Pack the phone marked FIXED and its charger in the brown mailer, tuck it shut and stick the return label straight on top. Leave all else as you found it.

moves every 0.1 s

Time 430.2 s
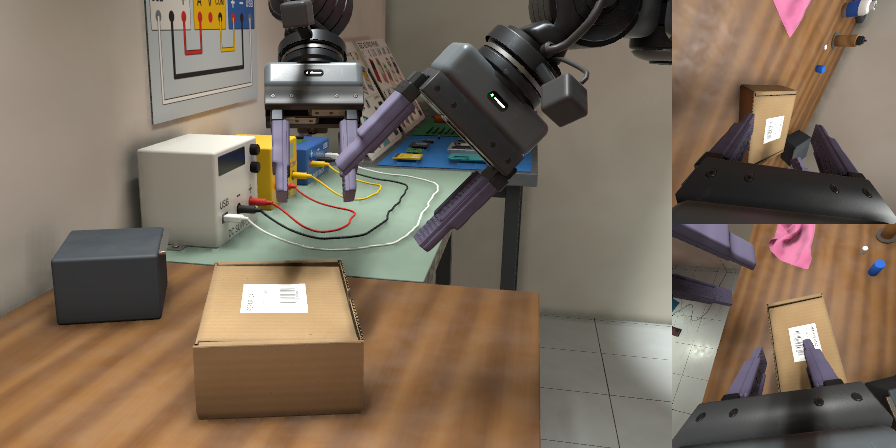C515 R495538423503581442400499494060e514450527 L508535396431572496428430495080e575485329

R503496503500499499528
R500500499
hold
hold
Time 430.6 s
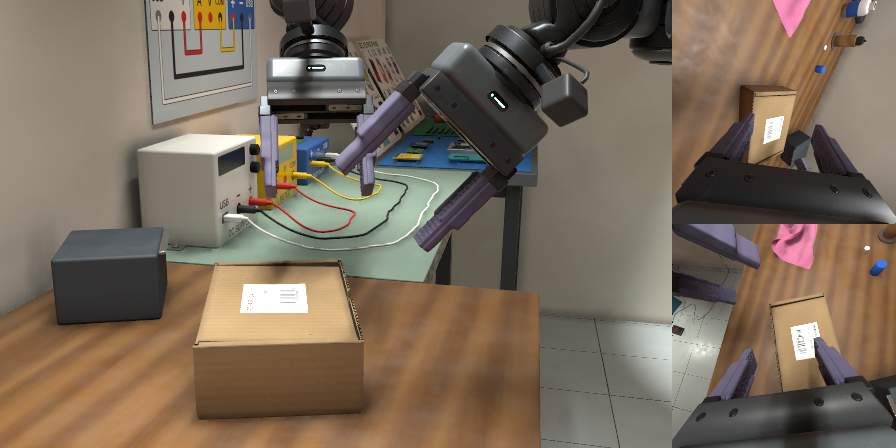C515 R495538423504581442400500493080e514449528 L508535396431572495428430495080e575485329

R500500500
hold
hold
hold
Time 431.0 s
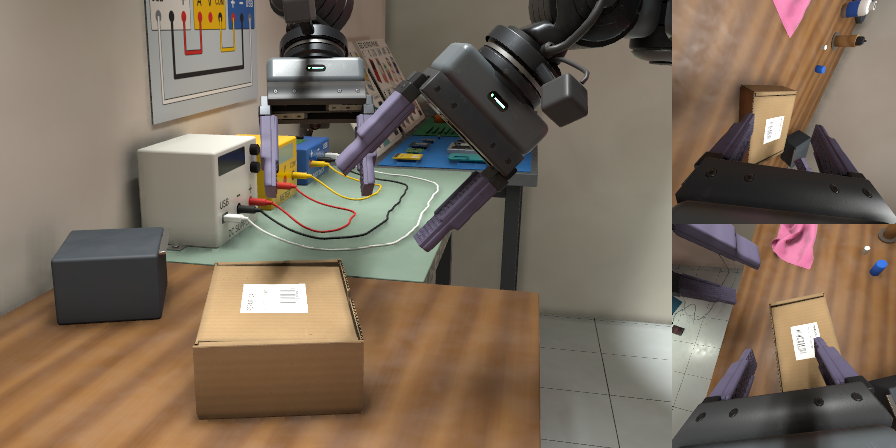C515 R495538423504581442400500493080e514449528 L508535396431572495428430495080e575485329

hold
hold
hold
hold
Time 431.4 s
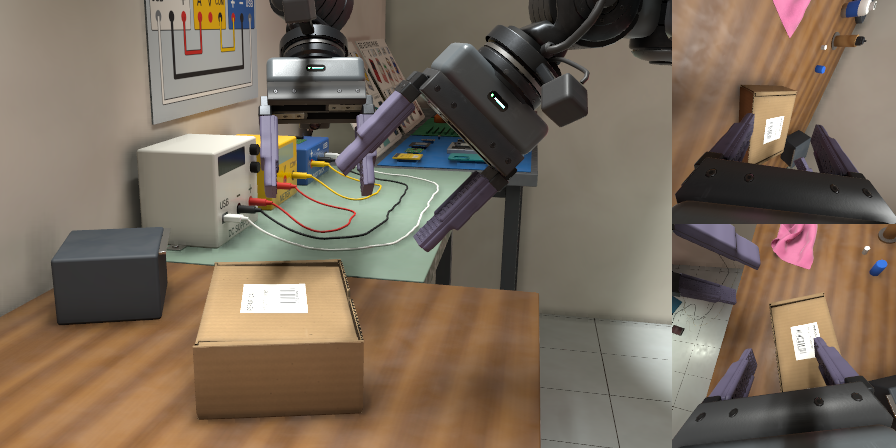C515 R495538423504581442400500493080e514449528 L508535396431572495428430495080e575485329

done
